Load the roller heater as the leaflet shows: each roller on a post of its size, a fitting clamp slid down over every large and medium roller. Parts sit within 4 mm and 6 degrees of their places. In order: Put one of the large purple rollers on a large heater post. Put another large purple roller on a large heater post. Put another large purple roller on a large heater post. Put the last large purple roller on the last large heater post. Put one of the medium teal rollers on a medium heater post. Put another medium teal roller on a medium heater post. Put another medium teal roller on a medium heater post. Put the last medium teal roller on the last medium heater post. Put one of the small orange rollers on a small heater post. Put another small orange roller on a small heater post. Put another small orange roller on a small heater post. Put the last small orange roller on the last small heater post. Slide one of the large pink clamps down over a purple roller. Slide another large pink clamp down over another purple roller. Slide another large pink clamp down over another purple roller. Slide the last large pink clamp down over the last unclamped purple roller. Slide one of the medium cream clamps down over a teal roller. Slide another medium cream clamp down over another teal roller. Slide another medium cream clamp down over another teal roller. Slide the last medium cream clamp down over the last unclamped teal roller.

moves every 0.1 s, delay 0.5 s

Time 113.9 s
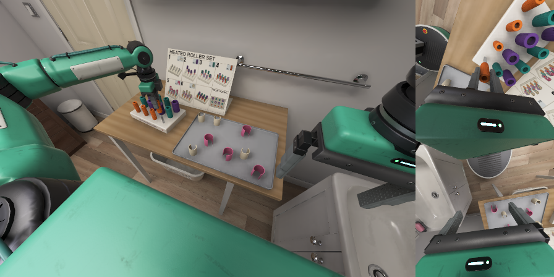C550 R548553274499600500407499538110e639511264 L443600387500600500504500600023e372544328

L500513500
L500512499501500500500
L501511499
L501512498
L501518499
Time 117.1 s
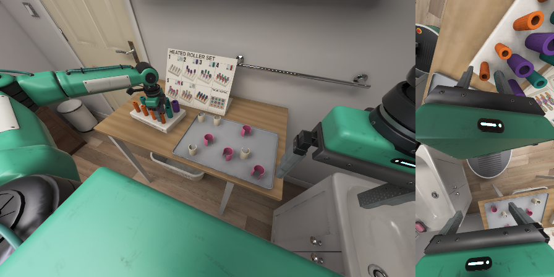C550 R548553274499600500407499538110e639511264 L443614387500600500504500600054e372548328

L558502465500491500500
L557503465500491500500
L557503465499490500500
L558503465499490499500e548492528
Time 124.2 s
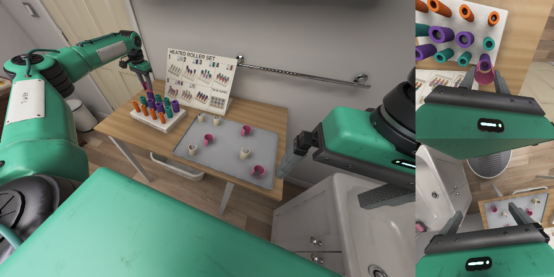C550 R548553274499600500407499538110e639511264 L416603434500600500413500549043e391544344

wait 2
L499501498
L498503499
L499504499
L501503499
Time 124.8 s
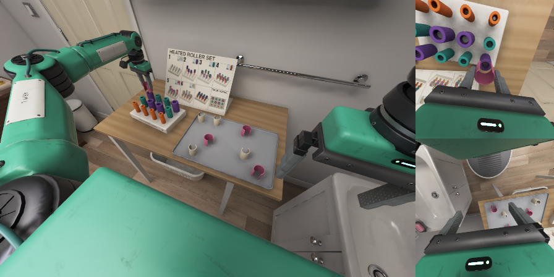C550 R548553274499600500407499538110e639511264 L417603434500600500413500549043e391544344

L501505498
L501509498
L500515499
L500521499
L501524499
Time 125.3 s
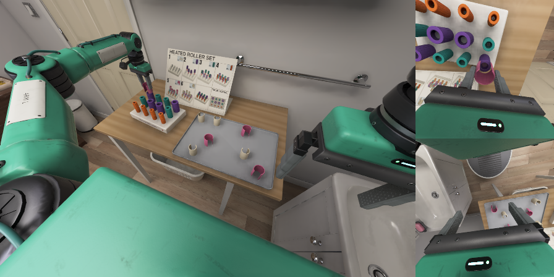C550 R548553274499600500407499538110e639511264 L416605434500600500413500549043e391545344

L501523499
L501518498e505504504
L500513498
L501505499
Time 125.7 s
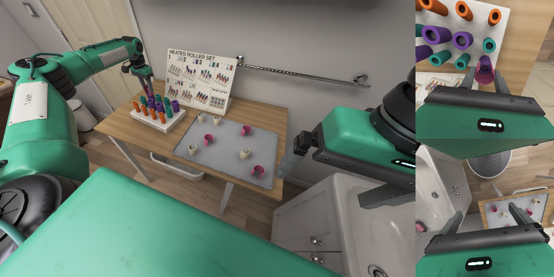C550 R548553274499600500407499538110e639511264 L416611434500600500413500549043e391547345

L500501498
hold
hold
L500499499500500500500
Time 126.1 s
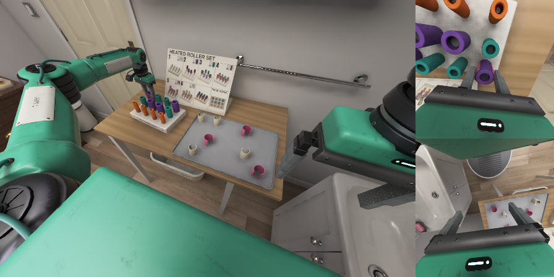C550 R548553274499600500407499538110e639511264 L416620434500600500413500549043e392550345

hold
hold
hold
hold
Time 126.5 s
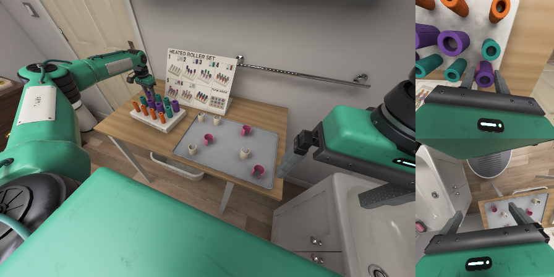C550 R548553274499600500407499538110e639511264 L416621434500600500413499550043e391550345

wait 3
L500499499500500500511
hold
L501498499
hold
L501496498
L501491498
L501483498
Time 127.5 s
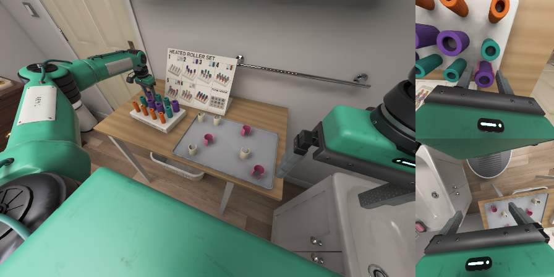C550 R548553274499600500407499538110e639511264 L416621434500600500413500549054e392550345

L500475498
L503469495500499500500
L516469485500498500500
L530474473500496500500e491487493
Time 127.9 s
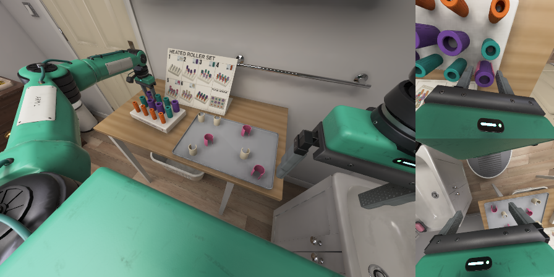C550 R548553274499600500407499538110e639511264 L416620434500600500413500550054e392550345

L540484464500492500500
L545494459499489500500
L547501458499487500500
L548502458500485500500
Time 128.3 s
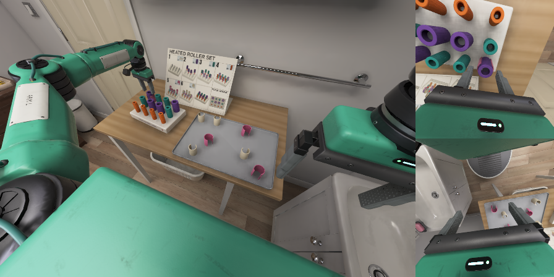C550 R548553274499600500407499538110e639511264 L419608432500600500412500548054e389546343

L548502458500484499500e502495501
L548502457499484499500
L548502457499484500500
L548503457499484500500
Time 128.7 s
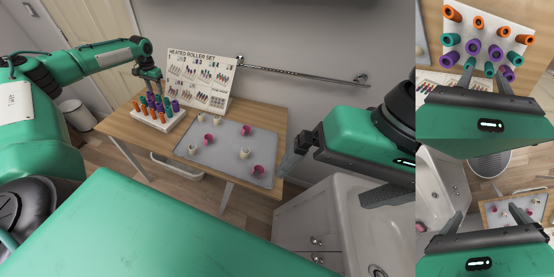C550 R548553274499600500407499538110e639511264 L435605418500600500407499537054e385543340

L549503458499484499500
L548502458500484499500e520493513
L548502457500484499500
L548502457499485500500
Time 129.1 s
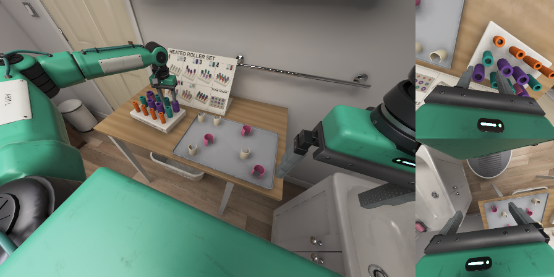C550 R548553274499600500407499538110e639511264 L455606401500600501401499515054e385542339

L548505458499485500500
L546509460500485499500e536496518
L541517463500486499500
L534523469500488499500
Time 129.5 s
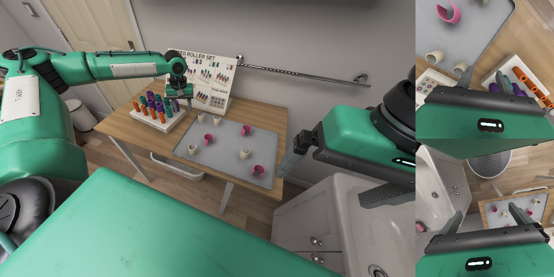C550 R548553274499600500407499538110e639511264 L478607381500600501401500488054e393539345

L521525481499491500500
L509521492499495500500
L502512497500498499500
hold
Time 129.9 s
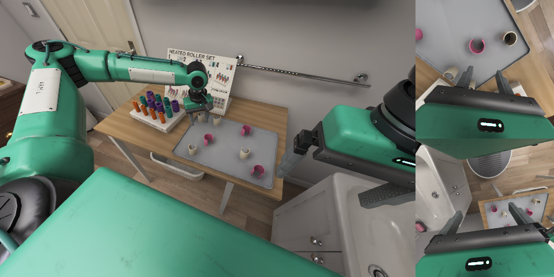C550 R547553274499600500407499538110e639511264 L497612364500600501406500467054e407538353

hold
hold
hold
hold
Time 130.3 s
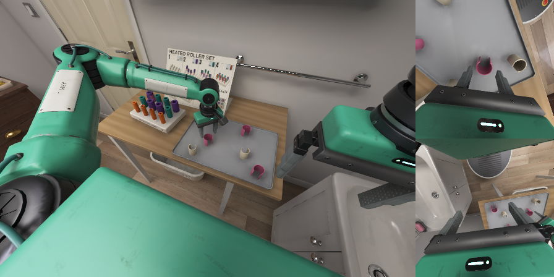C550 R547553274499600500407499538110e639511264 L503620359499600500409499458054e413542356

hold
L499500500
hold
hold
L500500499
